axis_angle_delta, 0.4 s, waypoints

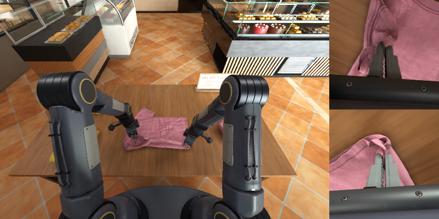R 430 -131 847, 0 21 -98, -88 46 10, 4. L 458 174 898, -1 -11 -99, 93 37 -5, 2. Base. Head 0 49. Camera 52 0 1593, 66 0 -75, 0 -100 0

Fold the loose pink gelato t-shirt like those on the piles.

right position: 0.8 -0.2 -0.7; rotation: 0.19 0.23 -0.95 16.5; gripper: 0.3
left position: 2.3 0.1 -2.1; rotation: -0.23 0.28 0.93 12.0; gripper: 0.2
base: 0.0 0.0 0.0
head: 0.1 0.0
